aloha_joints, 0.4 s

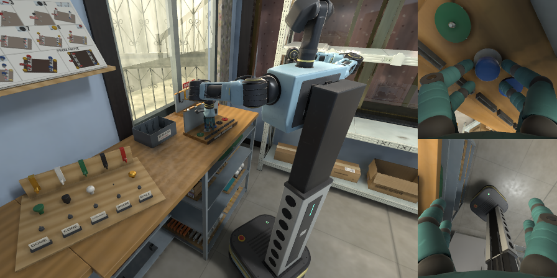R joints 124 84 -113 132 -80 96 1, 347 -302 271, 0 0 -100, -68 -73 0, 112, tips 19 -66 131, 19 66 131, -19 66 131, -19 -66 131. L joints 80 25 -105 71 -92 70 28, 542 136 55, 0 0 -100, 94 -33 0, 38, tips 19 27 131, 19 -27 131, -19 -27 131, -19 26 131. Torso joints 824. Base. Camera -462 758 676, 73 -45 -52, -52 -85 0
[1.405, 0.434, -1.824, 1.231, -1.608, 1.218, 0.486, 0.34, 0.019, 0.027, 0.131, 0.019, -0.027, 0.131, -0.019, -0.027, 0.131, -0.019, 0.026, 0.131, 2.172, 1.468, -1.969, 2.306, -1.393, 1.678, 0.018, 1.00, 0.019, -0.066, 0.131, 0.019, 0.066, 0.131, -0.019, 0.066, 0.131, -0.019, -0.066, 0.131, 0.824, 0.000, 0.000, 0.000]

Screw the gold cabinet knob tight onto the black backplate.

[1.387, 0.403, -1.793, 1.146, -1.609, 1.233, 1.473, 0.34, 0.019, 0.027, 0.131, 0.019, -0.027, 0.131, -0.019, -0.027, 0.131, -0.019, 0.026, 0.131, 2.172, 1.468, -1.969, 2.306, -1.392, 1.677, 0.018, 1.00, 0.019, -0.066, 0.131, 0.019, 0.066, 0.131, -0.019, 0.066, 0.131, -0.019, -0.066, 0.131, 0.824, 0.000, 0.000, 0.000]
